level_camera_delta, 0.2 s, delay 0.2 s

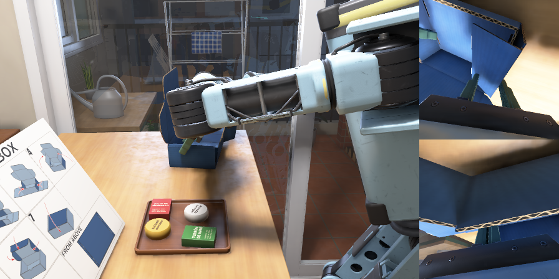R -45 478 1226, -49 87 8, -15 0 -99, 2. L -81 422 1025, -45 84 31, -15 27 -95, 44. Base. Camera 496, -1 37 93, 100 1 0

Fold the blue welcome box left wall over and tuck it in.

R501510498500499498498 L499530496470499505482 B500500500
